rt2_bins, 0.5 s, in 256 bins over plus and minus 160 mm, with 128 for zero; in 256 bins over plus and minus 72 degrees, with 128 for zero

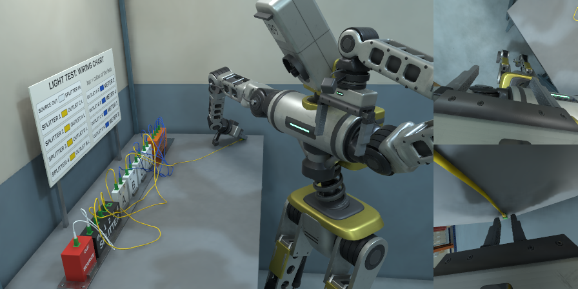R -191 -721 19, -80 -16 -57, 19 -98 0, 22. L 158 176 387, 8 -5 -100, -1 -100 5, 110. Base. Camera 792 742 726, -46 -80 -39, -86 51 -3

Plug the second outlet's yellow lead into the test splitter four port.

0 128 128 128 128 128 128 254 128 128 128 128 128 128 0 128 128 128
